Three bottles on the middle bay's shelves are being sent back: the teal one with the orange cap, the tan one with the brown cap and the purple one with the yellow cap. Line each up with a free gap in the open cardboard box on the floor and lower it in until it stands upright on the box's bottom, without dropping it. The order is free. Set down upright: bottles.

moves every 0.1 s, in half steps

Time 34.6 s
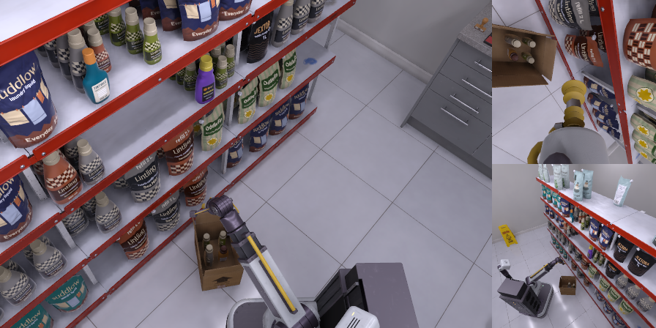C556 R496897458464584541444445563040e527869422

hold
Re501498498
R500496500e501494498
R500492500e501490498
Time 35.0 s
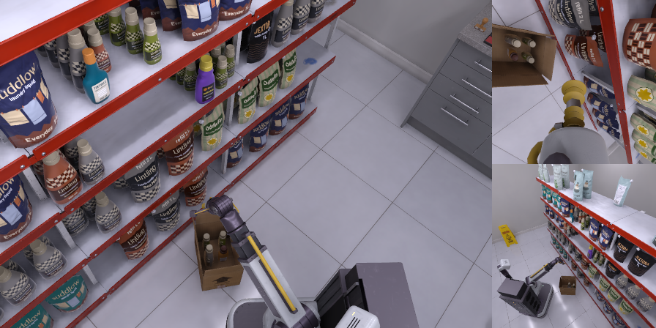C556 R496896458464584541444445563040e527868422

R500490500e501488498
R500486500
hold
hold
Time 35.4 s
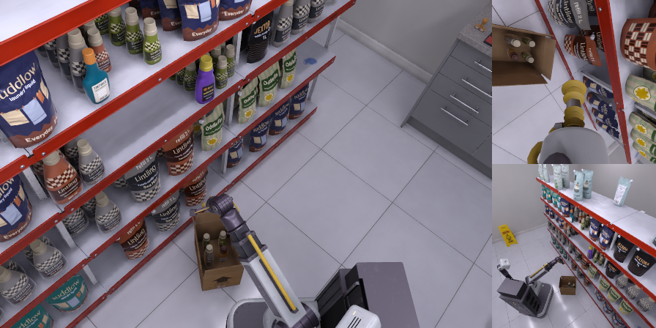C556 R496894458464584541444445563040e527866422

Re501498498
R500498500e501496498
R500496500e501494498
R500492500e501490498
R500488500e501486498
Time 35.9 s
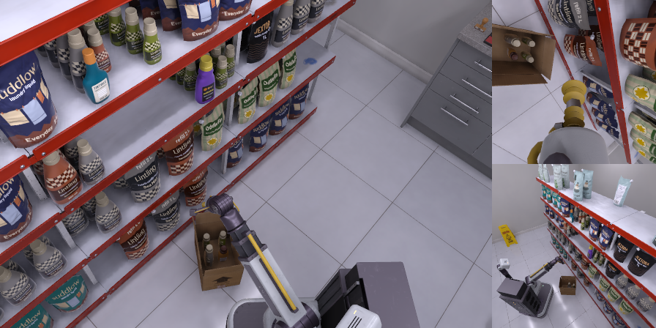C556 R496893458464584541444445563040e527865422

R500484500e501482498
R500480500e501478498
R500476500
Re501484498
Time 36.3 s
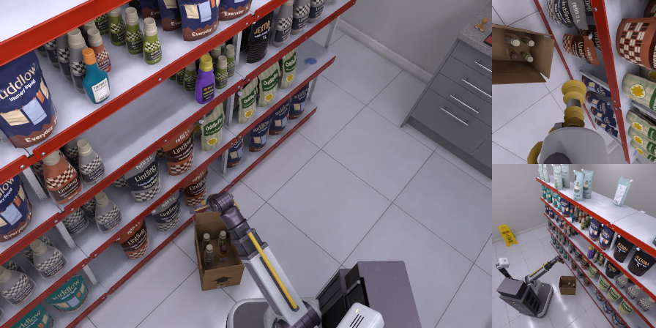C556 R496889458464584541444445563040e527861422

R500494500e501492498
R500492500e501490498
R500488500e501486498
R500484500e501482498
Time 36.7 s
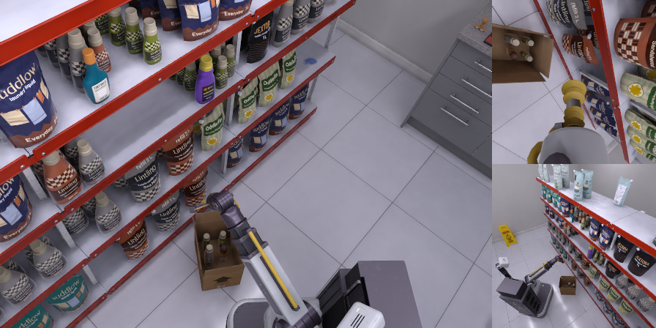C556 R496887458464584541444445563040e527859422

R500478500e501476498
R500472500
hold
hold
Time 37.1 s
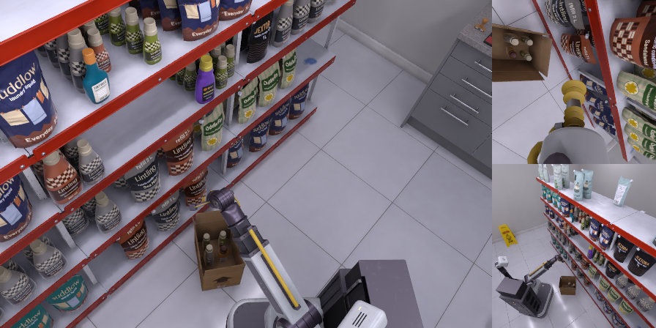C556 R496883458464584541444445563040e527854422

hold
R500500500e501498498
R500498500e501496498
R500494500e501492498
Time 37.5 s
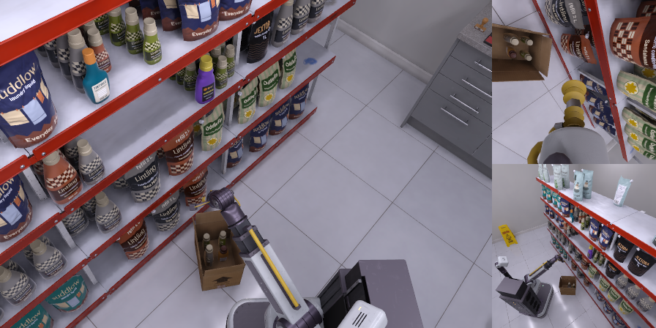C556 R496883458464584541444445563040e527854422

R500490500e501488498
R500486500e501484498
R500482500e501480498
R500478500
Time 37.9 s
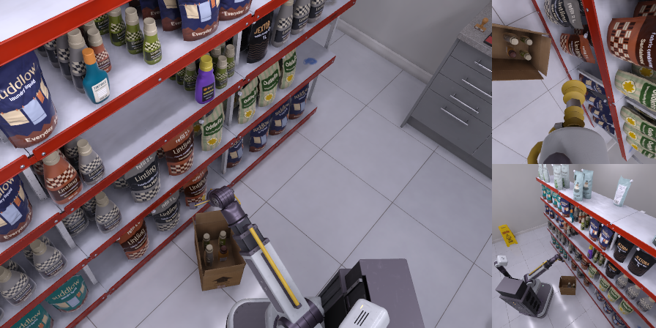C556 R496879458464584541444445563040e527851422

hold
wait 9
Re501498498
hold
Re501498498
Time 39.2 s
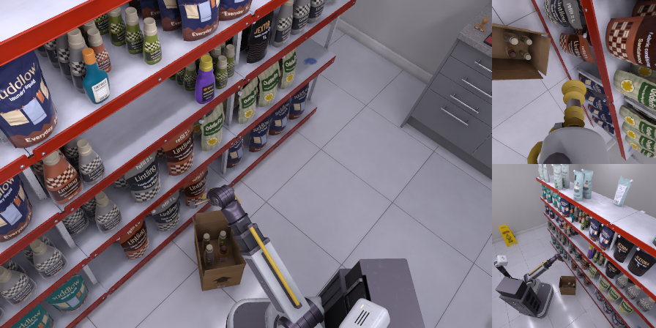C556 R496878458464584541444445563040e527850422

Re501498498
hold
Re501498498
hold
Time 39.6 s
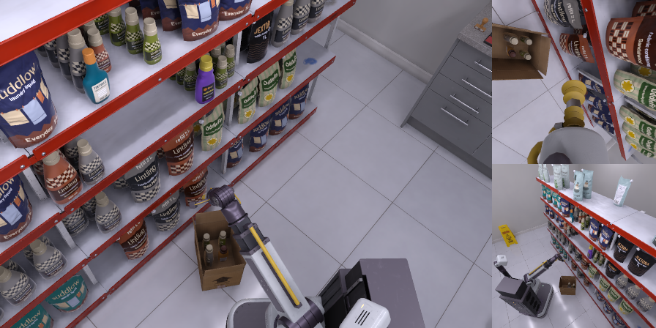C556 R496878458464584541444446563040e527850422

hold
R498496499
R495480495497504503500
R489462487494508507500
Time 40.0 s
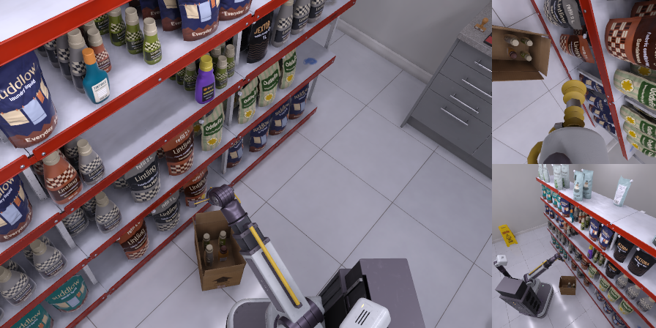C556 R495875458464584541446446564040e527848422

R481438478493512511500
R473418476492516514500
R467404475491518518500
R461400475492516523500
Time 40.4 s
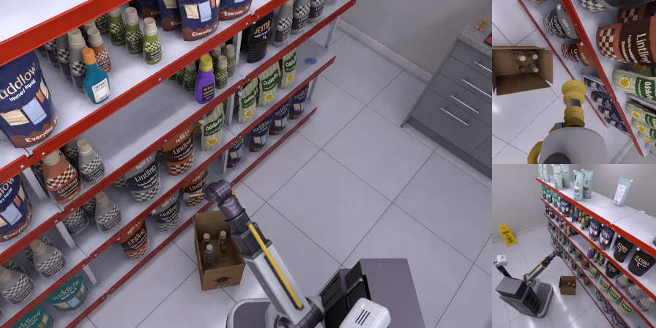C556 R489858453459582540460444573040e524835419

R458398477493516525500
R456398480495516528500
R453398484497514528500
R450400485498514531500
